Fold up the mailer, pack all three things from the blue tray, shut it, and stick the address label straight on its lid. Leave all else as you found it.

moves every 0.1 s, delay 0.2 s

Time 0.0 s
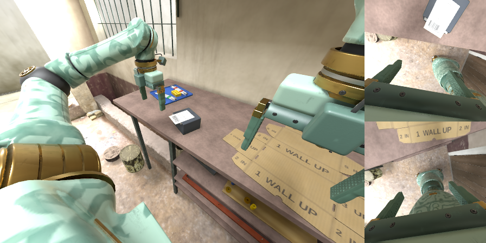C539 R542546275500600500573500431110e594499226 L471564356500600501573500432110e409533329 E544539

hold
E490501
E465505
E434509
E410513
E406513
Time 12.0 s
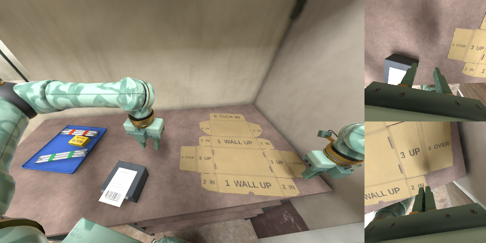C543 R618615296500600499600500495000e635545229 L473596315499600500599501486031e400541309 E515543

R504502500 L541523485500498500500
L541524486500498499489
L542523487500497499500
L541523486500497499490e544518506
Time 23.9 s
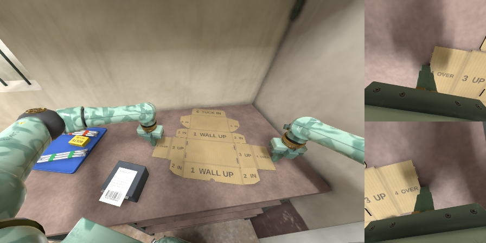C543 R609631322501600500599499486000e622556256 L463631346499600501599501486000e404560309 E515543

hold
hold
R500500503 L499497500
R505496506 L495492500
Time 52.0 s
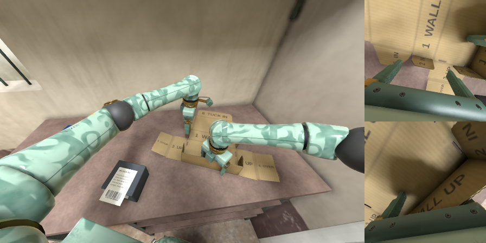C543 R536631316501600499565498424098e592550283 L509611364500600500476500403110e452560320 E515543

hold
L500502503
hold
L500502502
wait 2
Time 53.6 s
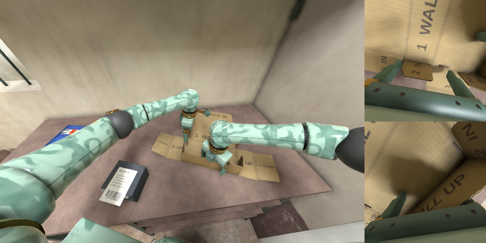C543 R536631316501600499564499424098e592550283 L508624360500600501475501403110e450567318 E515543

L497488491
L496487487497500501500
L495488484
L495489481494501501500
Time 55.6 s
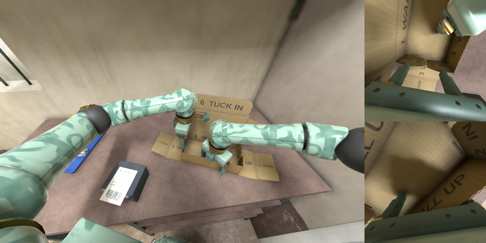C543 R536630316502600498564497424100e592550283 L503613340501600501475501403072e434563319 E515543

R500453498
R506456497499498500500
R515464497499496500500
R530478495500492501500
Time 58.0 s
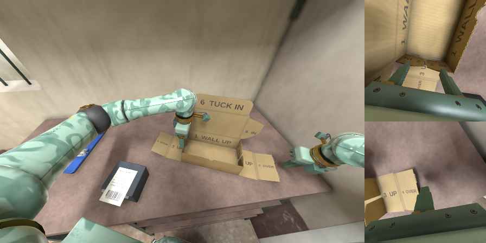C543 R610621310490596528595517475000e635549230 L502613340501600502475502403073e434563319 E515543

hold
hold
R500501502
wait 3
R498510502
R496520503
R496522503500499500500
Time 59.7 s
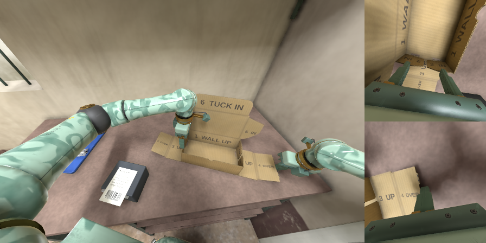C543 R605628312489595528595518475000e634553234 L502613340501600502475502403072e433563319 E515543

R484481506504501509500
R480481507505501510500
R477481507506500510500
R477480507506501510500
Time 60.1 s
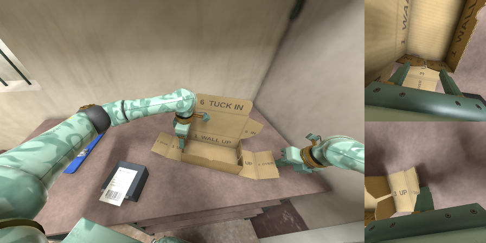C543 R600622313480592534593529475000e635552231 L502613340501600502475502403072e433563319 E515543

R475480508507502511522e501496497
R473484509507502514500
R472490509506501515540
R471501509504500513532
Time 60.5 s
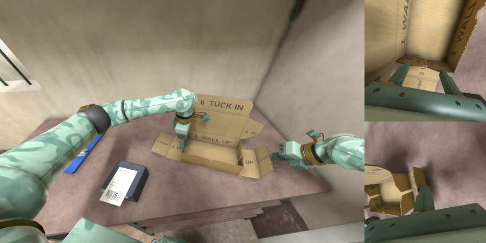C543 R590613316467584543586545477015e635551229 L502613340501600501475502403072e433563319 E515543

R469509509502499510525
R469510510501499506500
R469507510
R471502510
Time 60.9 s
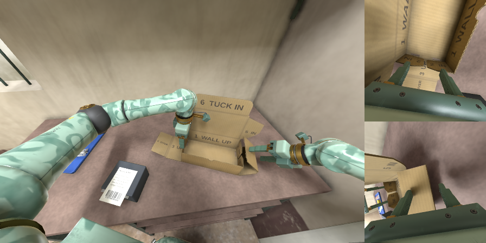C543 R575614320453574548576561480065e633555233 L502613340501600501475502403073e434563319 E515543

R473498509
R477496508
R482498506
R490499504
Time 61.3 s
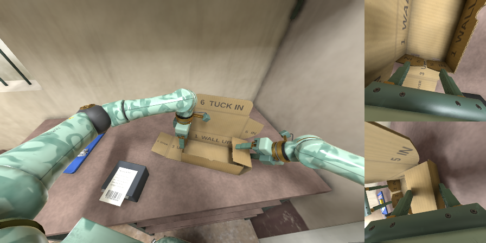C543 R564613323453574548576561480065e630557241 L502613340501600501475502403072e434563319 E515543

hold
hold
R500501502
R499501502500500500496
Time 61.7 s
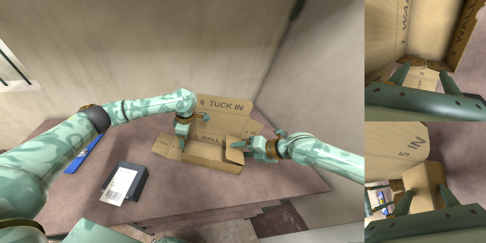C543 R561613324453574548577561480065e630557243 L502613340501600501475502403072e434563319 E515543

R499504502500501496500
R499506502499501491490e497495510
R499508502498501486500
R498509502498502483493
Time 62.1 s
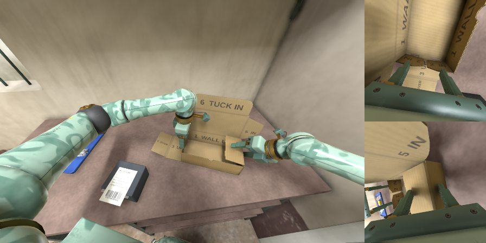C543 R562614324459577548580556479055e629556245 L502613340501600501475502403072e433563319 E515543

R499512502499502482500
R498513502500502482493
R500513503501502482500
R499513503501501483493
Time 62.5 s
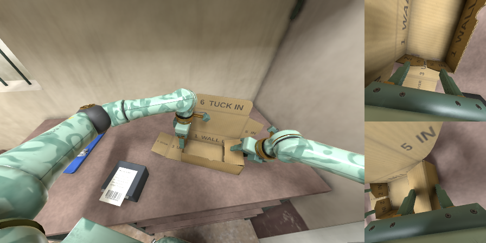C543 R563617324480586547591535476042e626555251 L502613340501600501475502403072e434563319 E516543

R501514503502501483500
R501515503502501483490
R504515502501501486500
R504515501500500491492
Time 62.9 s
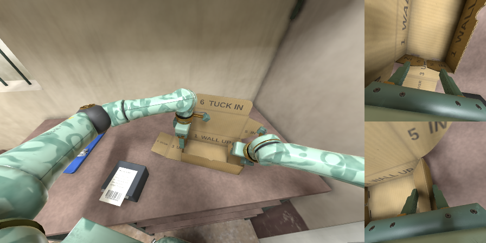C543 R564621324508586550596506474027e618557261 L502613340501600502475502403072e433563319 E515543

R508515499500500495500
R509513498499500497500
R510511497
R508507498499500498500
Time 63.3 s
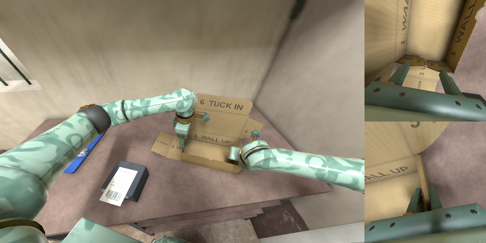C543 R566625324516584551597498474020e617559263 L503613340501600501474502403072e434563319 E515543

R500501501500500500500 L501500501500500500500
hold
hold
hold
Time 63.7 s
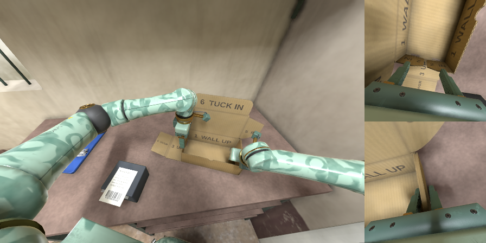C543 R566626323516585551597498474020e617559262 L503612339501600502474502403073e433563318 E515543

R501500500
L500502500
R503501499 L499505499499500501500
R505502498500500499500 L498509497
R506504497500500498500 L498512497
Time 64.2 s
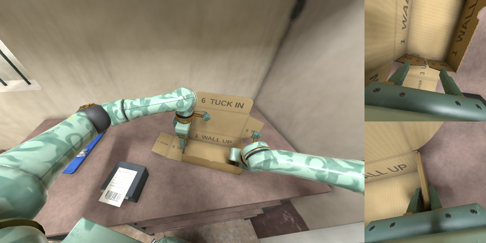C543 R566626323516585551597497474020e617559261 L503612340501600501474501403073e434562318 E515543

R507506497499500497500 L498513496498500502500
R506508497499500497500 L498514496
R506510498499500497500
R505512498
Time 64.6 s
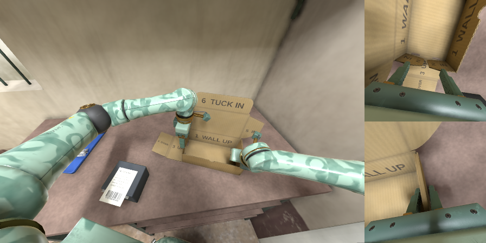C543 R568626323518585550597495474020e617559262 L503612340501600501475501403073e434563319 E515543

R505514499500500498500
R505516499
R505517499
R505518499502500498500
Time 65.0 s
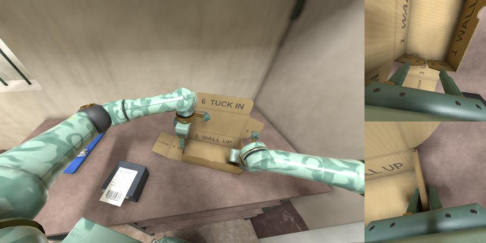C543 R568627323520585548596492474020e616560263 L503613340501600500475500403072e434563319 E515543

hold
R504515500
R504511500503500499503 L499514498500500501500
R502505501504500500500
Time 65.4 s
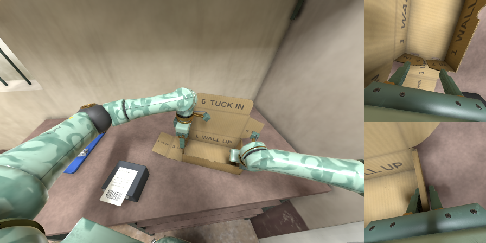C543 R568628323520586547596492474020e616560263 L503613340501600500475500403072e435563319 E515543

R500497501505500501518
R494493501505499503500
R488490502505499504505
R489492502
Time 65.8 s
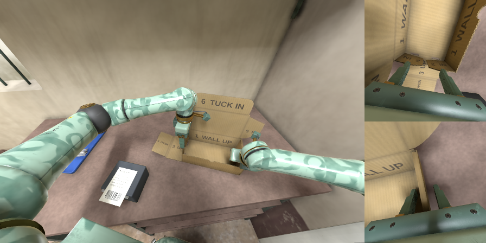C543 R567626322518586548596495474041e617559262 L502612339501600500475500403072e434562319 E515543

R493495502502500501500
R497498501
R499500501500500501500
Re500496501
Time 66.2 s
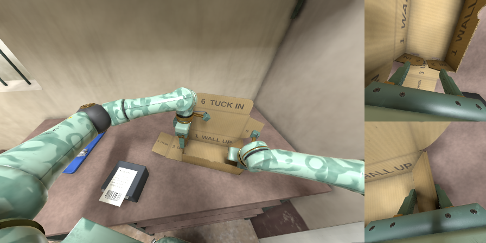C543 R563623323514584552597499474046e616559263 L502612339500600500475500403072e434562319 E515543

hold
R500500501
R501500501500500500490
R504502502500500499490
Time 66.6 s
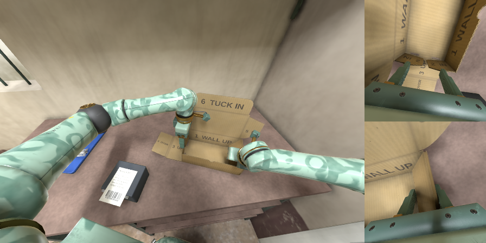C543 R563624323514585552597500474046e616559263 L502613339500600500475500403072e434562319 E515543

R507505502499500498484
R511506501499500497500
R513506500499500498485
R509505500
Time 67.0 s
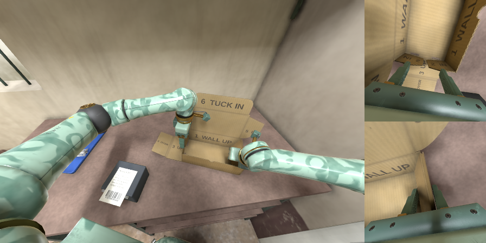C543 R566625323516585551597498474023e617559262 L502613339500600500475500403072e434562319 E515543

R507503499
hold
hold
hold
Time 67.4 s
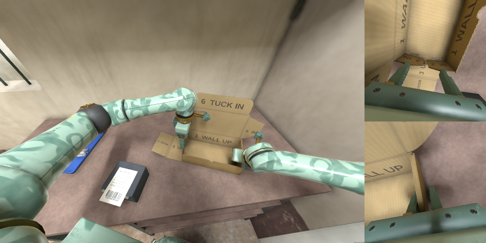C543 R569626323516585551597497475020e619559260 L503613339501600500475500403072e434562319 E515543

hold
L498514498500500501496
hold
R502502501 L498513498500499501493
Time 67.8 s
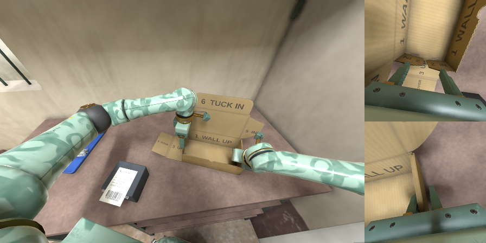C543 R569626323516585551597497475020e619559260 L503613339501600500475500403071e434563319 E515543

R502502501500500498500
R503503501 L499512498500500501500
R503505500499500497500
R504507500
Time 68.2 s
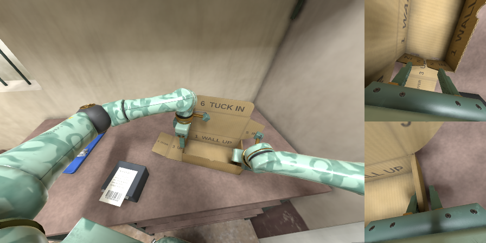C543 R568626323516584551597497475020e619559260 L502613339501600500475500403063e434563319 E515543

R504511500499501497500
R505513500499501497500
R505516500499501497500
R505518500
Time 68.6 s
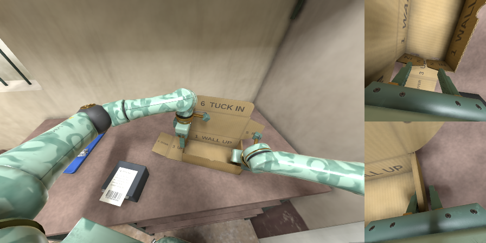C543 R569627323518585550597494476020e618560261 L503613340501600500475500403063e434563319 E515543

R505519500500501497500
R505520500
R505518501
R505515501
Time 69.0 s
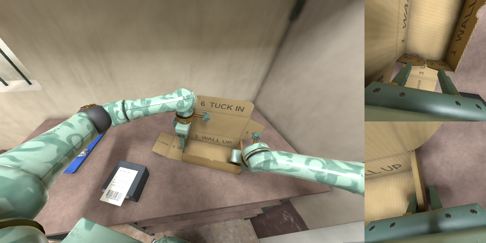C543 R569628323517585549597494476020e618560262 L503613340501600500475500403063e434563319 E515543

R504507502502501498500
R501499502503501499515
R497493503504501500500
R491489503504501502515
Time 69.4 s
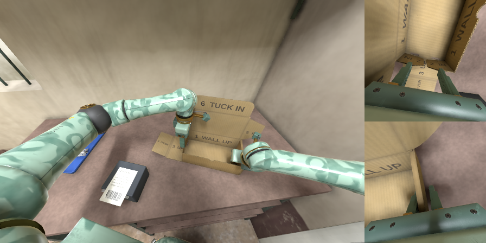C543 R568627322517586548597495476031e618560261 L502613339501600500475500403063e434563319 E515543

R488489502503501503500e498495504
R490493502502500502500
R495497501501500501500
hold
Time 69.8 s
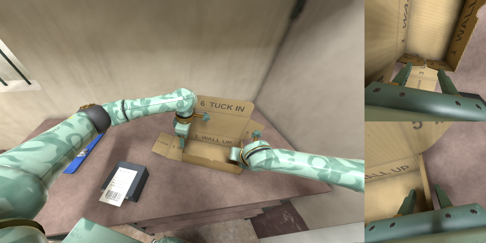C543 R564623323514585551597499475046e617558262 L502613339500600500475500403063e434563319 E515543

hold
hold
R501504501 L496498497
R501508502 L493486496500499501485
R502510501 L487480497500493500500
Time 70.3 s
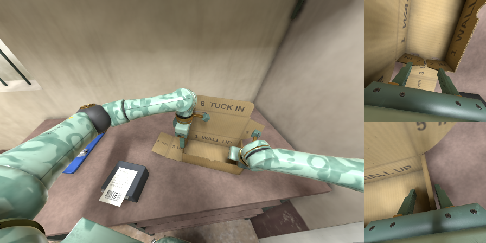C543 R564623323514585551597500475046e617559262 L502613339500600500475500403063e433562319 E515543

R502511500 L482484497500488500479
R502509500 L478492498500485500500
R501508500 L477498499500483501482
R501508501 L476500500499481501500
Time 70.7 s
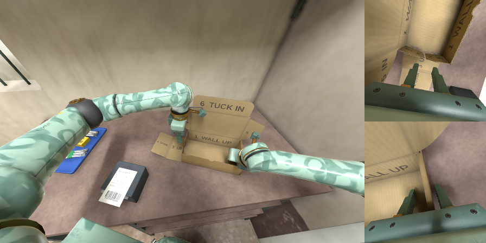C543 R565627324514585551597499475046e617560262 L496606337500600500487500401027e426557319 E515543

L477501500499481500493
R502507501 L480502502500482499500
L483504505501482498500
L486506506501482497500
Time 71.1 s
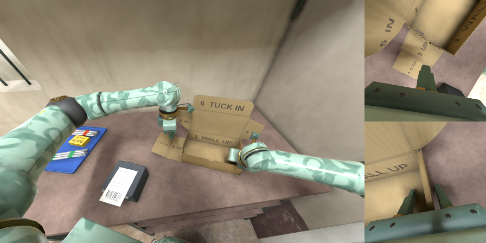C543 R565628324514585550597499475046e617560262 L486606337501600500516500401000e416555316 E515543

L488506507501482496500
L488506507501482495500
L488506507502482496500
L488506507502482496500
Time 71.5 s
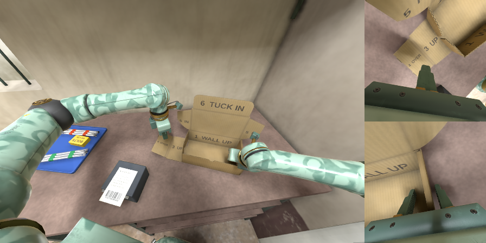C543 R565628323514586550597499475046e617560262 L480608339505600502539500408000e410555314 E515543

L488507507501482496500
L488507507501482496500
L488506508502482495500
L488506508502482495500
